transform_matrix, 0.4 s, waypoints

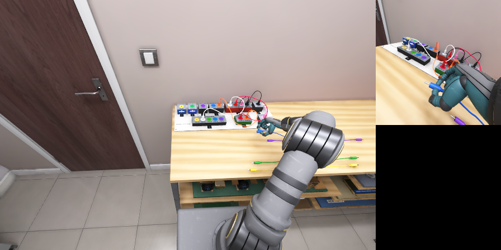R 481 -207 88, -6 50 -86, 99 12 0, 3, tips 15 26 90, 16 46 92, 5 38 54. Base. Camera 19 155 645, 68 -3 -73, -4 -100 0
matrix: -0.100 0.993 -0.060 0.481 0.859 0.117 0.498 -0.207 0.502 -0.001 -0.865 0.088; gripper: 0.003; thumb: 0.015 0.026 0.090; index: 0.016 0.046 0.092; middle: 0.005 0.038 0.054
base: 0.000 0.000 0.000

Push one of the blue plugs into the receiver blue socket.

matrix: -0.220 0.974 0.055 0.548 0.963 0.208 0.169 -0.127 0.154 0.090 -0.984 0.127; gripper: 0.000; thumb: 0.016 0.029 0.089; index: 0.016 0.042 0.090
